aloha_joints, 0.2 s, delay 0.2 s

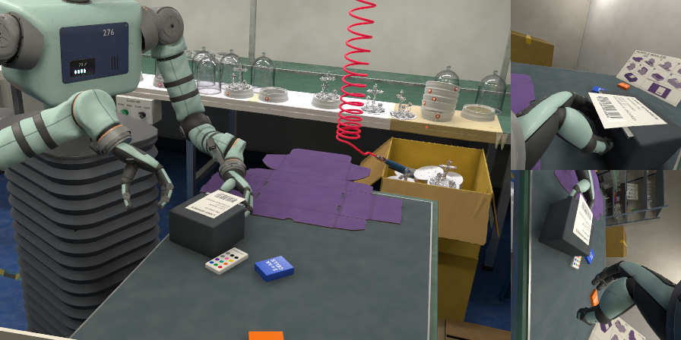R joints 35 45 -32 122 52 -92 22, 498 -178 964, 43 -37 -82, 64 77 0, 44, tips 13 11 105, 18 68 105, 3 67 105. L joints 14 14 -21 99 47 -41 63, 497 38 868, 15 -87 -47, -98 -17 0, 43, tips 12 -12 105, 18 -68 106, 4 -68 105. Torso joints 281. Base. Camera 1223 -723 1416, -59 70 -39, 75 66 4
[0.250, 0.251, -0.375, 1.725, 0.817, -0.720, 1.093, 0.53, 0.012, -0.012, 0.105, 0.018, -0.068, 0.106, 0.004, -0.068, 0.105, 0.613, 0.781, -0.558, 2.137, 0.913, -1.598, 0.392, 0.54, 0.013, 0.011, 0.105, 0.018, 0.068, 0.105, 0.003, 0.067, 0.105, 0.281, 0.000, 0.000, 0.000]

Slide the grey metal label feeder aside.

[0.274, 0.198, -0.399, 1.681, 0.761, -0.708, 1.105, 0.58, 0.017, -0.010, 0.105, 0.020, -0.071, 0.106, 0.004, -0.067, 0.105, 0.608, 0.788, -0.553, 2.133, 0.915, -1.584, 0.383, 0.55, 0.012, 0.011, 0.105, 0.018, 0.068, 0.105, 0.003, 0.067, 0.105, 0.281, 0.000, 0.000, 0.000]
